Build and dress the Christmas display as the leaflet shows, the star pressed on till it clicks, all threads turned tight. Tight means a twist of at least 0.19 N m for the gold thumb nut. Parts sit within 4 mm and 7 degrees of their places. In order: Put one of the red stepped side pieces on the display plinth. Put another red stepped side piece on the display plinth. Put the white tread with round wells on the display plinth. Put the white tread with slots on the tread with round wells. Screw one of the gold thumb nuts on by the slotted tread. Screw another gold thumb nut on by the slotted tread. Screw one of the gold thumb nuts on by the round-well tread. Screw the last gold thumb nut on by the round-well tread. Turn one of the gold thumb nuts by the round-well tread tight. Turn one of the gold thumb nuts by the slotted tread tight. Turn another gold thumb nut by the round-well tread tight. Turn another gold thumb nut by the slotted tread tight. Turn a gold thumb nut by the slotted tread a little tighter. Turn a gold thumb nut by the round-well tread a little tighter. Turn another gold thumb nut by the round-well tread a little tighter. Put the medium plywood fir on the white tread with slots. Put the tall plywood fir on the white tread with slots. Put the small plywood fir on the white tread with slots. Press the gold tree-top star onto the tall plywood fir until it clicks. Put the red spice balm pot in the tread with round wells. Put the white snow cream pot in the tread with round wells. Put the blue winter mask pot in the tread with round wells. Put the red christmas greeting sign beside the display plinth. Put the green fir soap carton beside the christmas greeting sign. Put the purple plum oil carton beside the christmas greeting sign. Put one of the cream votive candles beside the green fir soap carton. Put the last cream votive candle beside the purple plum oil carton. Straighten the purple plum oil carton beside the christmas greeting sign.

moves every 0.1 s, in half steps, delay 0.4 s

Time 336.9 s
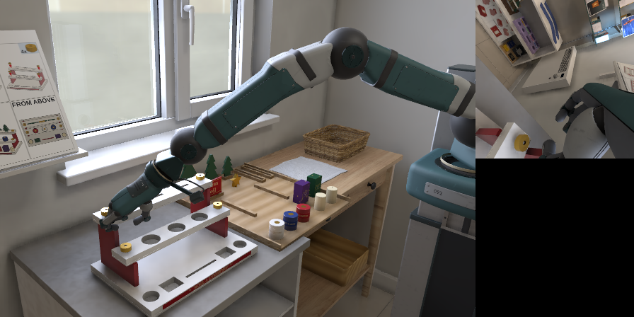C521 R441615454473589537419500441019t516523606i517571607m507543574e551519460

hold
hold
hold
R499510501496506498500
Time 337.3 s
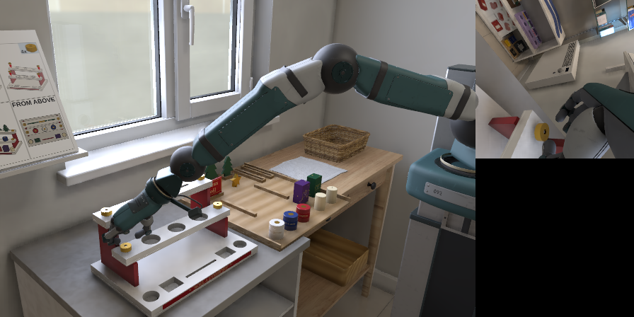C521 R440627458475589538417500444019t516523606i517571607m507543574e548527462

R497520503492510497500
R496524504492510494500
R496520504492510494500
R497512503
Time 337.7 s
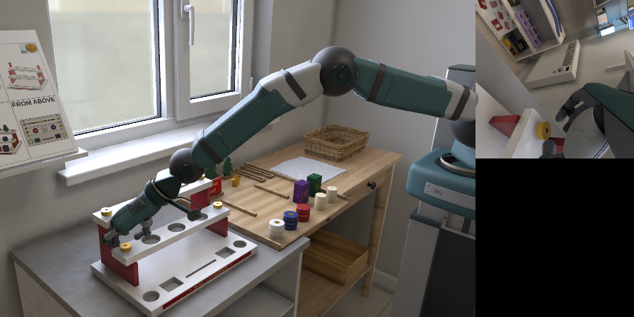C521 R440628459475590537417500445019t516523606i517571607m507543574e547529462

hold
R500500500
hold
hold
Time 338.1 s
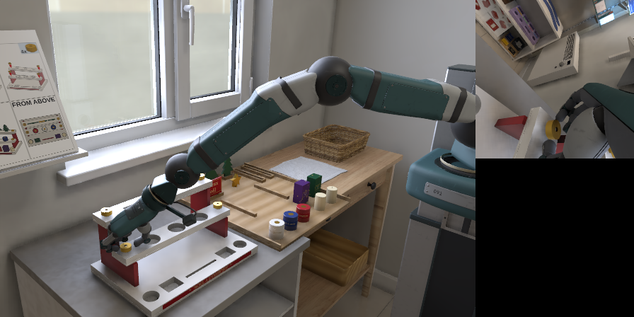C521 R439632459481592533413500450019t516523606i517571607m507543574e546533463

hold
R500500497t501505500i501495500
hold
R500500500i501495500
Ri500495500
Rt500501500i499500500
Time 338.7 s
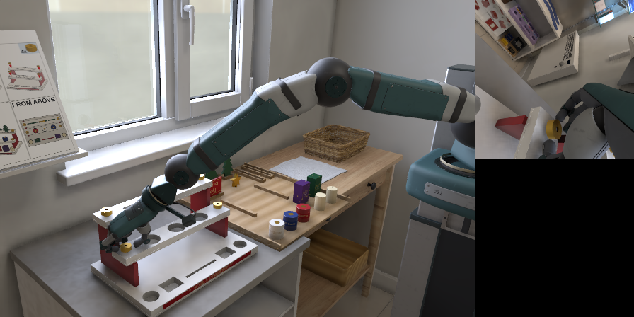C521 R439632459481592533413500450018t517524606i517570607m507543574e546534463

Rt500502500i500501500
Rt500503500
Rt500500499i500497499
Rt500501498i501494498m500500498
Rt500504498i501492497m500500497
Rm500500497
